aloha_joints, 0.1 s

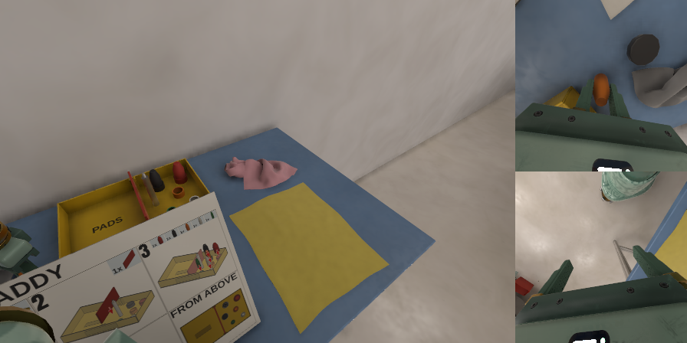R joints 95 78 -79 140 -123 119 -158, 306 -300 231, 0 0 -100, 0 100 0, 110. L joints 84 123 -114 110 101 -66 19, 127 602 43, -1 2 -100, -24 97 2, 27. Torso joints 367. Base. Head 26 41. Camera 131 37 562, 68 33 -66, 43 -90 0
[1.459, 2.154, -1.993, 1.919, 1.759, -1.146, 0.334, 0.25, 1.655, 1.357, -1.376, 2.445, -2.141, 2.085, -2.754, 1.00, 0.367, 0.000, 0.000, 0.000, 0.449, 0.720]

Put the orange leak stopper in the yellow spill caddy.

[1.459, 2.151, -1.995, 1.917, 1.759, -1.145, 0.334, 0.18, 1.655, 1.357, -1.376, 2.445, -2.141, 2.085, -2.754, 1.00, 0.367, 0.000, 0.000, 0.000, 0.448, 0.720]
